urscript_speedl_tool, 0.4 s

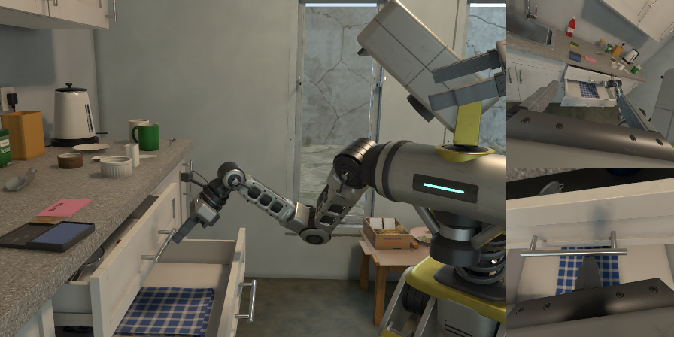R -187 431 1090, -65 75 -10, -15 0 99, 0. L 250 28 615, -85 32 42, 36 -24 90, 110. Camera 613, 0 22 97, 100 -1 0

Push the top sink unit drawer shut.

speedl(in_tool([0.099, 0.015, 0.086, -0.37, -0.06, 0.42]), a=5) # right
rq_move(255) # right
speedl(in_tool([0.000, 0.000, 0.000, 0.00, 0.00, 0.00]), a=5) # left
rq_move(0) # left
